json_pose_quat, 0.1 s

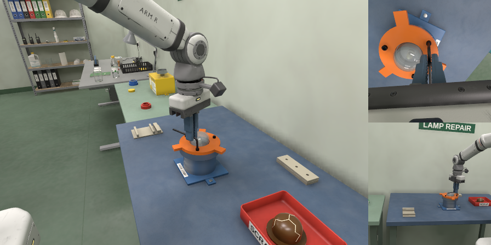R 584 173 136, 0 -1 -100, -88 -47 0, 6. Camera 385 -311 419, 31 85 -42, 93 -36 -4
{"arm": {"position": [0.584, 0.173, 0.136], "rotation": [0.003, 0.858, -0.514, 0.000], "gripper": 0.006}}

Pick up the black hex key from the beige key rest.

{"arm": {"position": [0.580, 0.180, 0.134], "rotation": [0.003, 0.861, -0.509, 0.000], "gripper": 0.015}}
